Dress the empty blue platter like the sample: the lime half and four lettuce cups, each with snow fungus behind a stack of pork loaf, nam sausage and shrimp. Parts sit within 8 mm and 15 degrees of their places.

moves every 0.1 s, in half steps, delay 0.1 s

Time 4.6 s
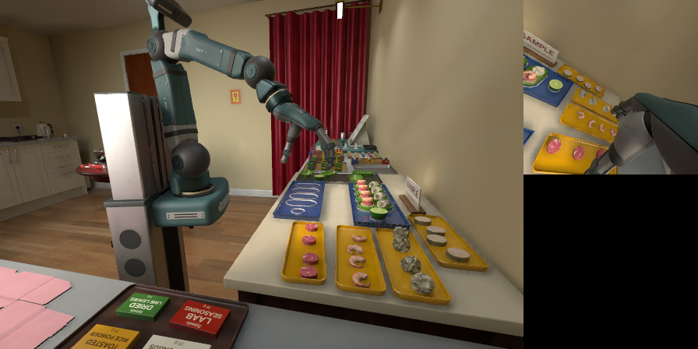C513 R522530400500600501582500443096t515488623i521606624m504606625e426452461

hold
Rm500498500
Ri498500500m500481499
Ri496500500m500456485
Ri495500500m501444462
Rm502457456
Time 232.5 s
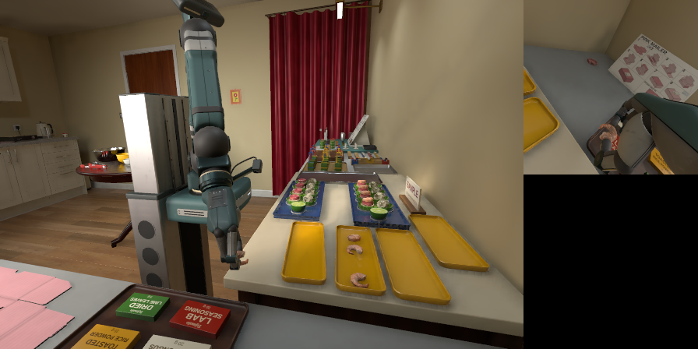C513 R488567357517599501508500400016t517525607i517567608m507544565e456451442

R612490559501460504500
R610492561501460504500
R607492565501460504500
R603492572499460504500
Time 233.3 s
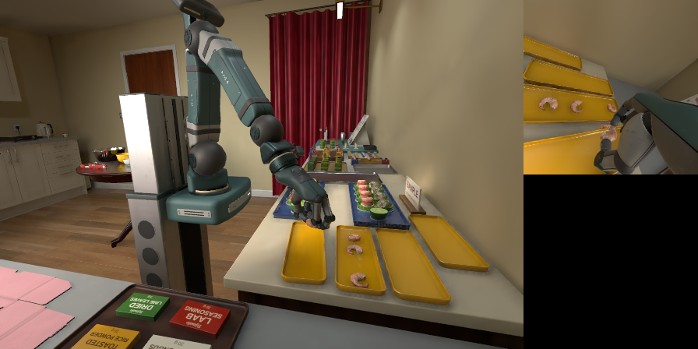C513 R524563382508600506557500418016t517525607i518567608m506545564e458451448

R579496596499460504500
R573496600498460502500
R566496606496460503500
R560496608496458503500
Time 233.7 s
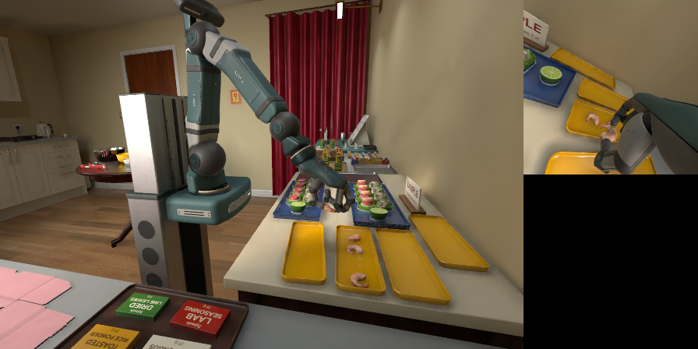C513 R538563400504600505577500437016t517525607i518567608m506545564e458451450

R555498611496458503500
R549498612496460501500
R541498615496460501500
R533500618496460503500
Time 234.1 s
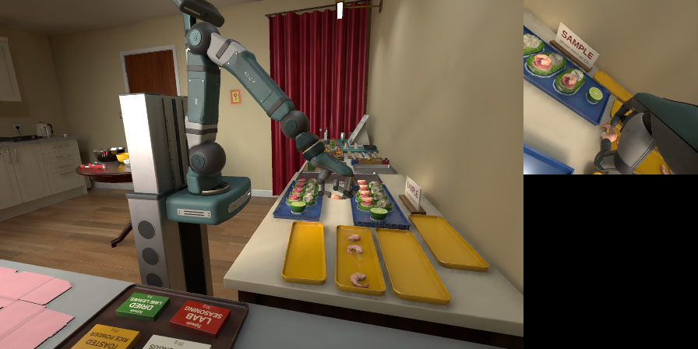C513 R547562421501600502592500461016t517525607i518567608m506545564e458450451

R528500621496460503500
R522500622496460501500
R516500623496460501500
R508502622496460501500
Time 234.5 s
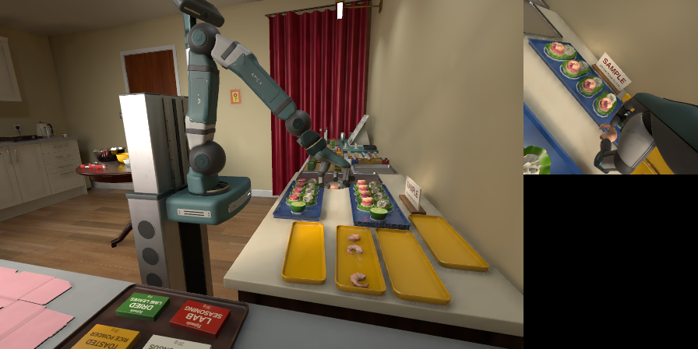C513 R552562443500600498599500489016t517525607i518567608m506545564e458450453

R500502623496460501500
R492502622496460499500
R488504623498460498500
R481504622498460498500
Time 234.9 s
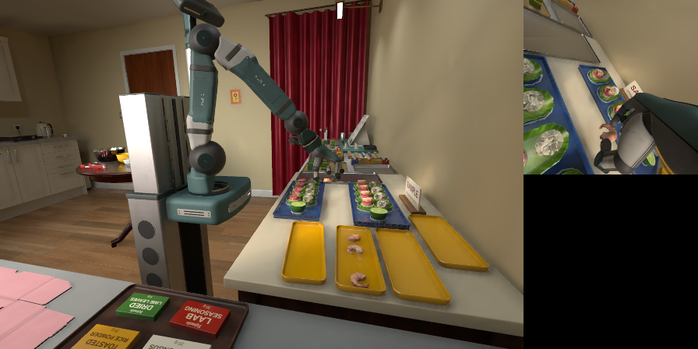C513 R552562466501600494599500517016t517525607i518567608m506545564e458450454

R473504621496460499500
R467504618496460499500
R464506616498460498500
R464508616498460498500
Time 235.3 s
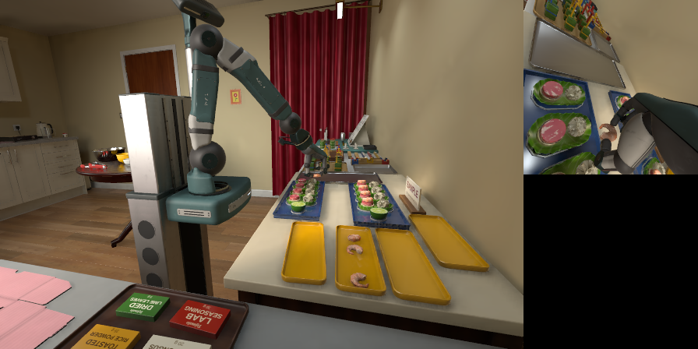C513 R546563488504600491590500544016t517525607i518567608m506545564e459451456

R464510612498462498500
R466514600498466498500
R472518587500472498500
R479526564500480498500
